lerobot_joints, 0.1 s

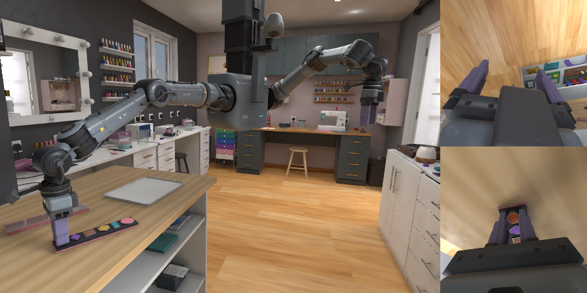R joints -45 101 -43 40 -3 58 10, 129 -901 28, 0 1 -100, -100 7 0, 23. L joints 128 -6 -133 57 -74 56 145, 592 49 311, 0 0 -100, 0 -100 0, 94. Torso joints 558. Base. Camera 865 -1084 401, -67 72 -19, 73 68 2
{"right_j1.pos": -45.1, "right_j2.pos": 100.7, "right_j3.pos": -42.9, "right_j4.pos": 39.9, "right_j5.pos": -3.0, "right_j6.pos": 57.9, "right_j7.pos": 9.5, "right_grip.pos": 25, "left_j1.pos": 128.0, "left_j2.pos": -5.7, "left_j3.pos": -132.8, "left_j4.pos": 56.8, "left_j5.pos": -74.4, "left_j6.pos": 56.1, "left_j7.pos": 145.3, "left_grip.pos": 100, "t1.pos": 558.0, "forward.pos": 0.0, "left.pos": 0.0, "turn_left.pos": 0.0}

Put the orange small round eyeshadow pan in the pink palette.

{"right_j1.pos": -48.0, "right_j2.pos": 100.2, "right_j3.pos": -40.2, "right_j4.pos": 39.2, "right_j5.pos": -2.8, "right_j6.pos": 57.9, "right_j7.pos": 9.7, "right_grip.pos": 23, "left_j1.pos": 128.0, "left_j2.pos": -5.7, "left_j3.pos": -132.8, "left_j4.pos": 56.8, "left_j5.pos": -74.4, "left_j6.pos": 56.1, "left_j7.pos": 145.3, "left_grip.pos": 100, "t1.pos": 558.0, "forward.pos": 0.0, "left.pos": 0.0, "turn_left.pos": 0.0}
